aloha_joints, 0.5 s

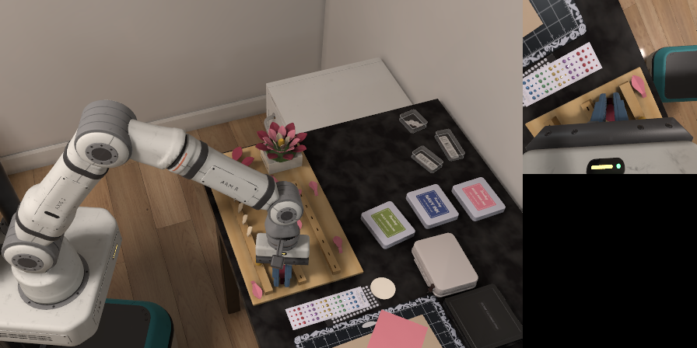R joints -4 29 99 -15 53 -79, 600 -7 26, 1 -20 -98, -100 -3 0, 12. Torso joints 290. Base. Camera 642 -741 1258, -7 64 -76, 100 9 -2
[-0.071, 0.500, 1.734, -0.256, 0.932, -1.373, 0.11, 0.290, 0.000, 0.000, 0.000]

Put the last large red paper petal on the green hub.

[-0.071, 0.501, 1.732, -0.256, 0.933, -1.373, 0.05, 0.290, 0.000, 0.000, 0.000]
